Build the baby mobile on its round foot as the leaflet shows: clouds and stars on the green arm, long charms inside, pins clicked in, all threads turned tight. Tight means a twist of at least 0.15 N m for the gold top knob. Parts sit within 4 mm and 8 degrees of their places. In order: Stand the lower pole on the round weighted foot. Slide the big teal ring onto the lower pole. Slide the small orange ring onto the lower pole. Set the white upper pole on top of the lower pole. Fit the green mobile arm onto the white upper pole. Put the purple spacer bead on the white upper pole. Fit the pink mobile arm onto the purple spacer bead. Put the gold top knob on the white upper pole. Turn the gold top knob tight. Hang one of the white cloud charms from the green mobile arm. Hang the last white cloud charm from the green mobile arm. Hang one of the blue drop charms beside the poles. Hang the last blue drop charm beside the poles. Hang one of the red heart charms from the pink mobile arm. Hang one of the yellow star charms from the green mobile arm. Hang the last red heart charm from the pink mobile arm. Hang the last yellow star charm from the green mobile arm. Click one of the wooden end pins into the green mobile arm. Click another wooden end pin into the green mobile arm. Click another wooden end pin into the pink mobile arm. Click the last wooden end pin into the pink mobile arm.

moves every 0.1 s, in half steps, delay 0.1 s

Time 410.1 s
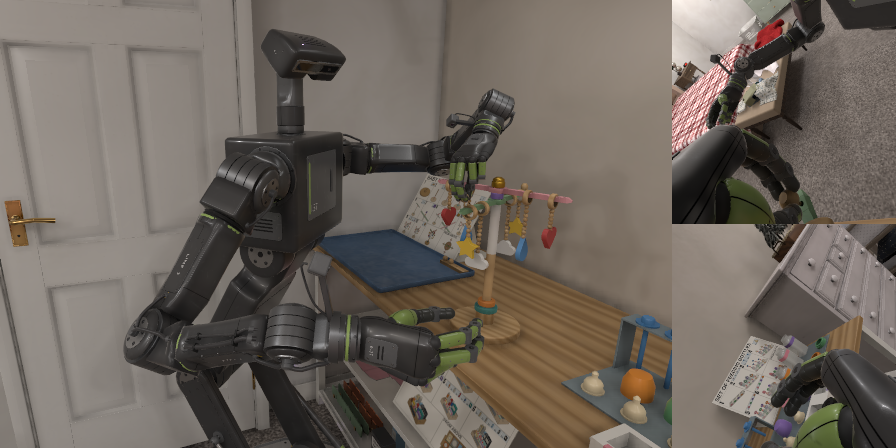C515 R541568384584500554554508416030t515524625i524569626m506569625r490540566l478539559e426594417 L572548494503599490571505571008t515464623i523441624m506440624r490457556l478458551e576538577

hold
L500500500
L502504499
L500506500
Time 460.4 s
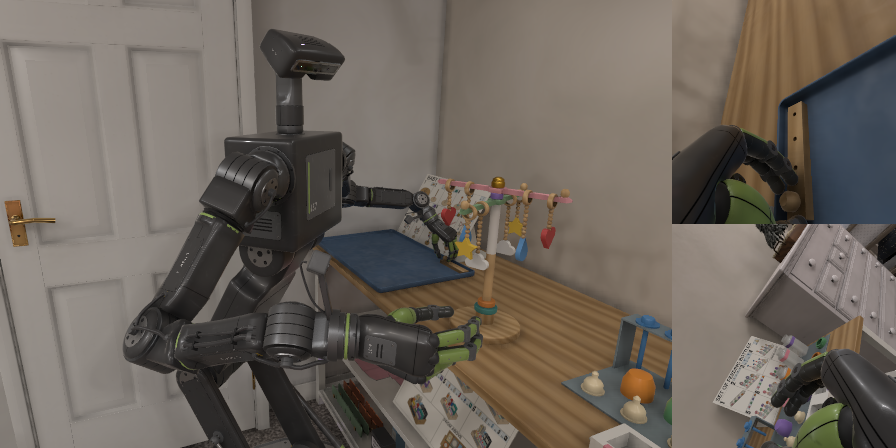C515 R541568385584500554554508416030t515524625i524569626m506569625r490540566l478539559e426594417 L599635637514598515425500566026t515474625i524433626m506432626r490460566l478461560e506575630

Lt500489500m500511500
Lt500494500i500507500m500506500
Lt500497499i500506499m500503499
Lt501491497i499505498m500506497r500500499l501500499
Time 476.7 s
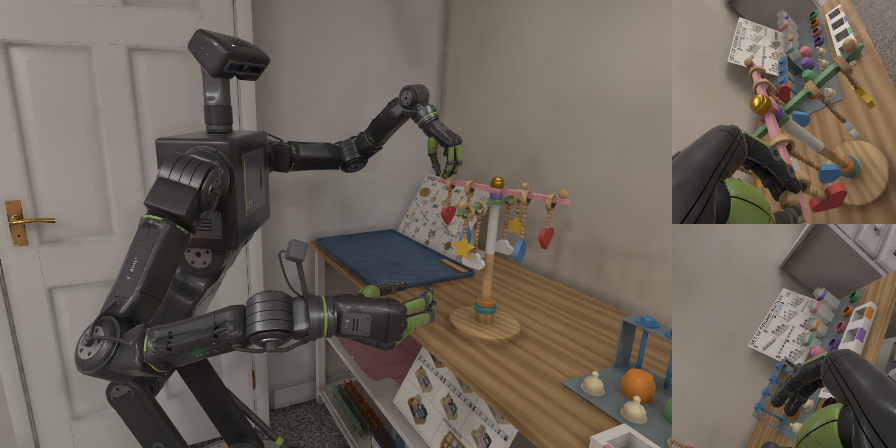C515 R530568408567500574574508433030t515524625i524569626m506569625r490540566l478539559e410594410 L571544548506600505431500572009t515465624i524442625m506440624r490457556l478458551e512540609

hold
L496498501500498500500
L496498500
hold
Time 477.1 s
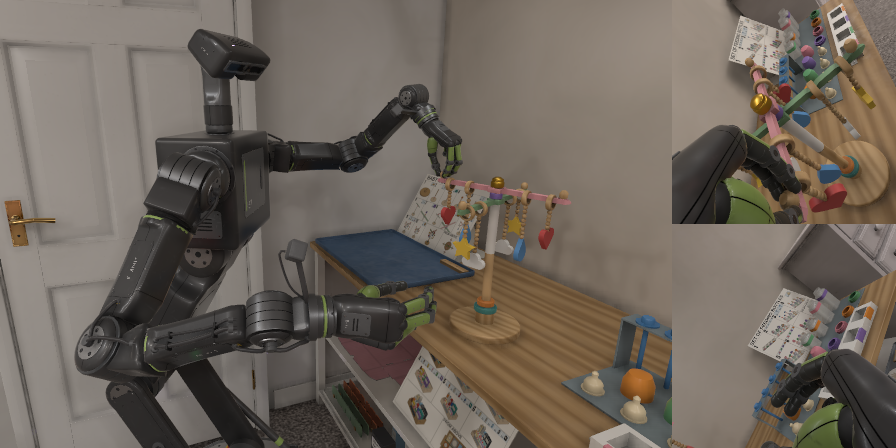C515 R530568408567500574574508433030t515524625i524569626m506569625r490540566l478539559e410594410 L571544548506600506430500572009t515465624i524442625m506440624r490457556l478458551e512540609

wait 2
L497496503t500493498i499502499m500505498
Lt499500500i500501500m500501500
L495494504t500502500i500498500m500498500
L495494504t500504500i500496500m500496500
L495494504t500505500i500493500m500495500r500501502l500501501
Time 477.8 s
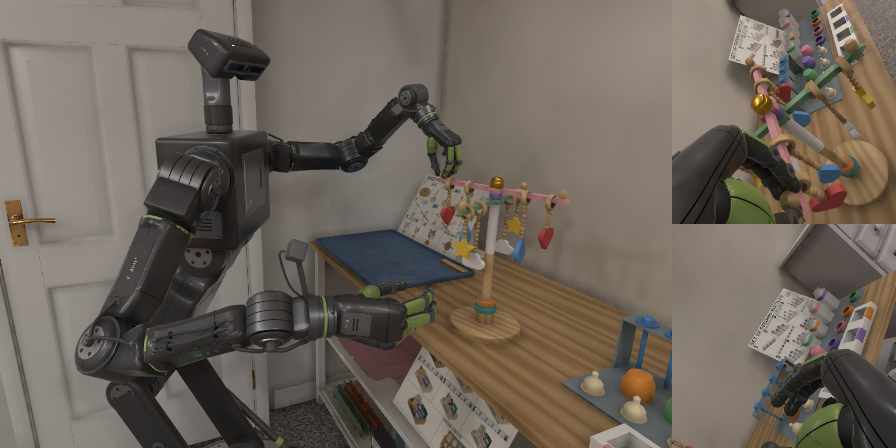C515 R530568408567500574574508433030t515524625i524569626m506569625r490540566l478539559e410594410 L571544548506600506430500572012t514467624i524441625m506439625r490457556l478458551e512540609

L497496503t500505500i500493500m500496500r500503503l501503503
Li500496500m500498500r500502506l500501504
Lr500501504l500501503
Ll501501505
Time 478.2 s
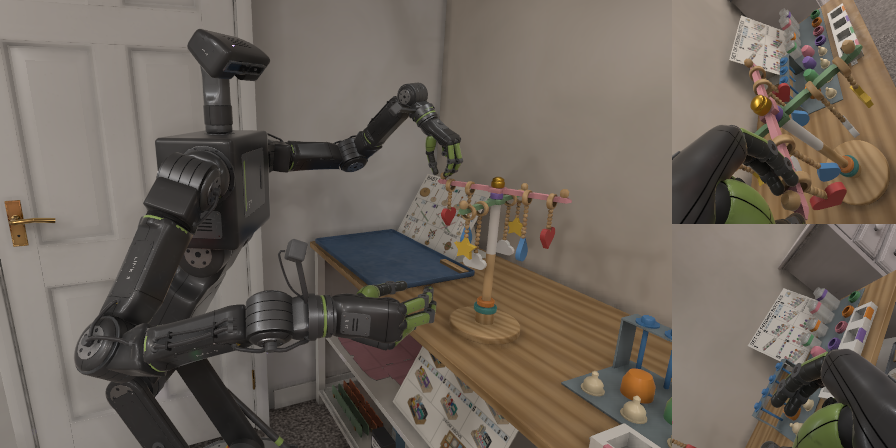C515 R530568408567500574574508433030t515524625i524569626m506569625r490540566l478539559e410594410 L571543548506600506430500572023t514472624i524434625m506434625r490460560l478460554e512539609

Lr500500502l501501504
Lr500500502l501500504
Lr500500502l500500502
Lr500500502
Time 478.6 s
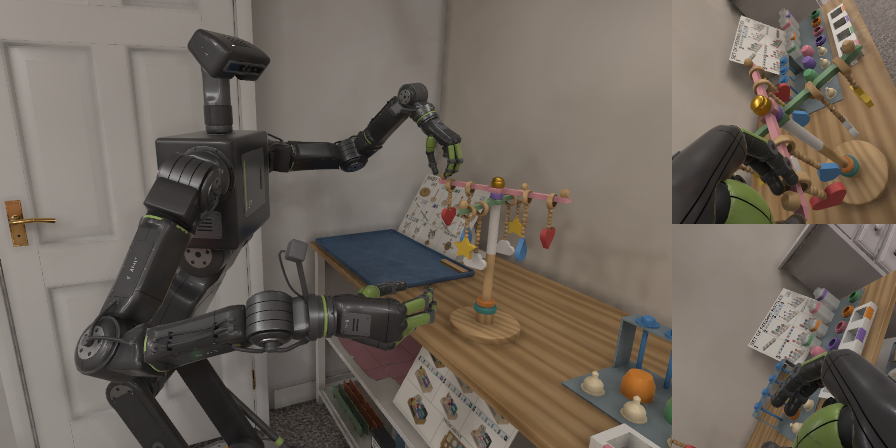C515 R530568408567500574574508433030t515524625i524569626m506569625r490540566l478539559e410594410 L571543548506600506430500572024t514472624i524434625m506434625r490460564l479461559e512539609

L498488501499498498500r500500502
L498466501
L494444507
L486430518
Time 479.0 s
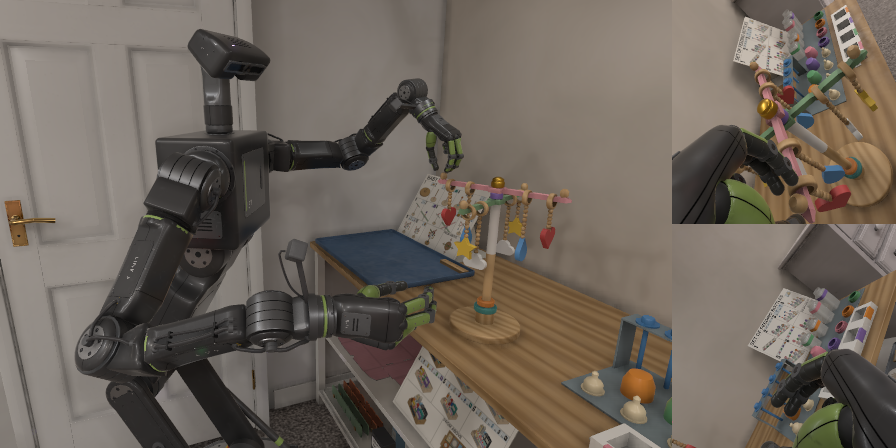C515 R530568408567500574574508433030t515524625i524569626m506569625r490540566l478539559e410594410 L571539548507600505430501571024t514472624i524434625m506434625r490460566l479461560e512538608

L477440541
L465474574
L453504598
L447514607
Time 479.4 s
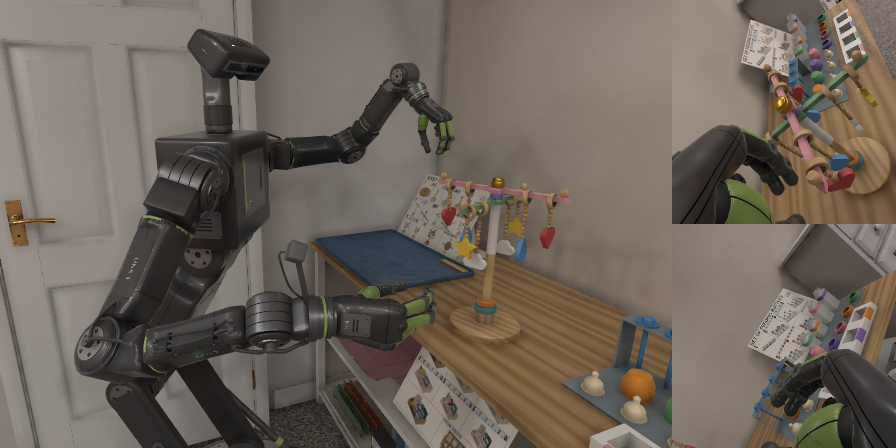C515 R530568408567500574574508433030t515524625i524569626m506569625r490540566l478539559e410594410 L565530559507600505429501571024t514472624i524434625m506434625r490460566l479461560e510533612

L452512596e441512568
L463510575
L476506548
L486502520
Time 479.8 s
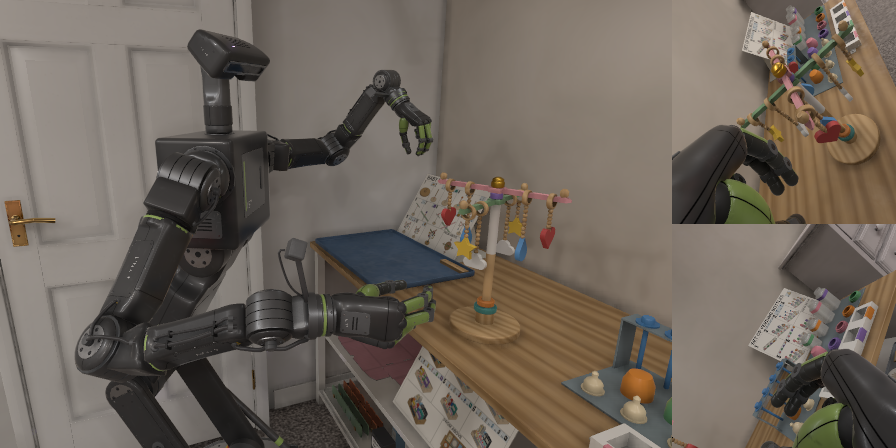C515 R529568409567500574574508433030t515524625i524569626m506569625r490540566l478539559e411594410 L556533578507600505429502571024t514472624i524434625m506434625r490460566l479461560e497537627

L495500504
hold
hold
hold
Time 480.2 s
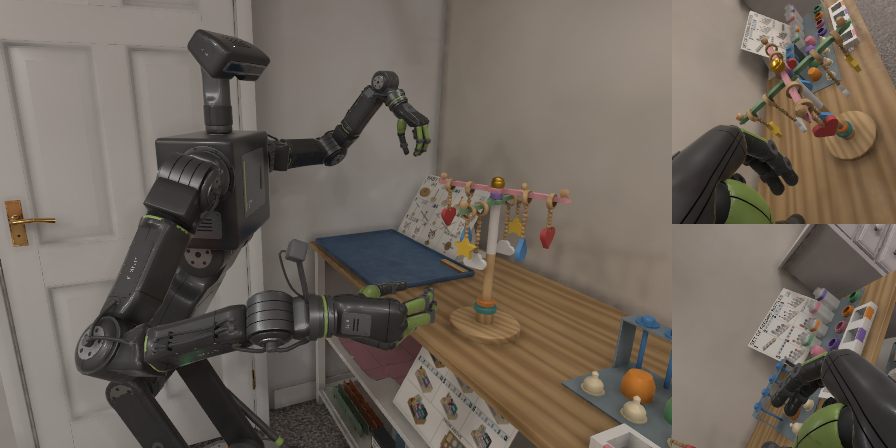C515 R530568408567500574574508433030t515524625i524569626m506569625r490540566l478539559e411594410 L555533580507600505430501571024t514472624i524434625m506434625r490460566l479461560e495537629

hold
hold
hold
hold
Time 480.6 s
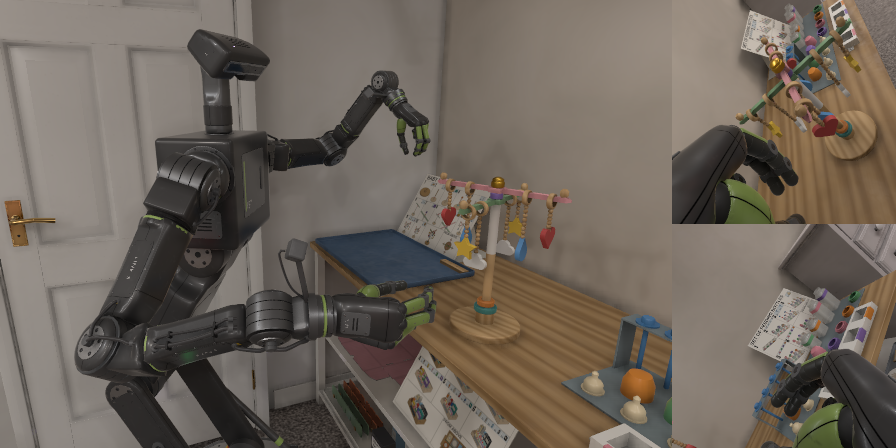C515 R530568408567500574574508433030t515524625i524569626m506569625r490540566l478539559e411594410 L555533580507600505430501571024t514472624i524434625m506434625r490460566l479461560e495537629

hold
hold
hold
hold
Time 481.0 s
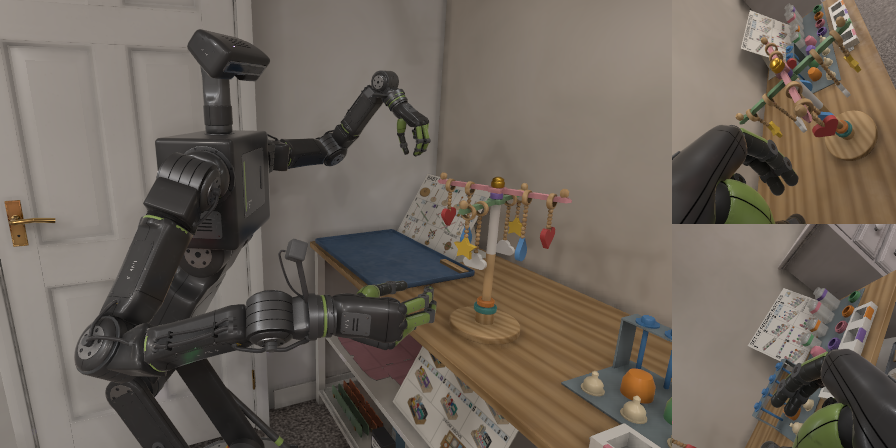C515 R530568408567500574574508433030t515524625i524569626m506569625r490540566l478539559e411594410 L555533580507600505430501571024t514472624i524434625m506434625r490460566l479461560e495537629

done
